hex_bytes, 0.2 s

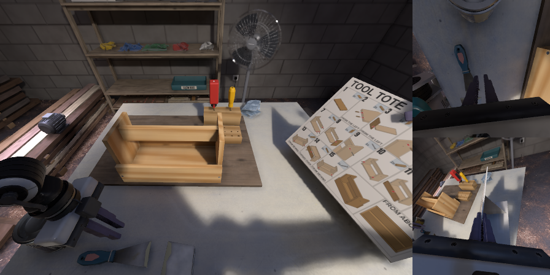R 516 228 322, -52 66 54, 84 50 21, 3. L -244 474 140, 24 97 1, -3 0 100, 16. Base. Head 0 43. Camera 531, 0 68 73, 100 0 0

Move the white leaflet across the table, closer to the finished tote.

7B17718238577AC785FFF82A7D77F48027E57FF909800800800800800
